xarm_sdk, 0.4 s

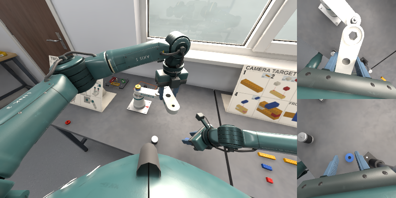R 340 -199 47, 39 28 -88, 61 -79 2, 51. L 445 -84 235, 0 0 -100, 21 -98 0, 50. Base. Head 0 45. Camera 111 0 550, 71 0 -71, 0 -100 0
right.set_servo_cartesian([340.5, -199.1, 47.1, 179.0, -28.5, 37.9])
right.set_gripper_position(390)
left.set_servo_cartesian([444.7, -83.7, 235.0, 180.0, -0.2, 12.1])
left.set_gripper_position(383)
base.move(0.0, 0.0, 0.0)
head.move(0.1, 45.1)

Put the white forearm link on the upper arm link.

right.set_servo_cartesian([340.6, -199.0, 47.3, 179.0, -28.5, 37.9])
left.set_servo_cartesian([476.4, -77.3, 232.4, 179.4, -0.5, 12.6])
left.set_gripper_position(300)
base.move(-0.1, 0.1, 0.0)
